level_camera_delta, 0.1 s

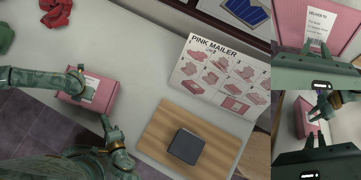R -139 979 127, -40 38 84, 18 -86 47, 14. L -235 1042 238, -1 100 1, 95 1 -33, 36. Base. Camera 1135, -1 97 24, 100 1 0

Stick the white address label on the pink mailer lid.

R501500500500500500500 L499513497500500500500 B500500500
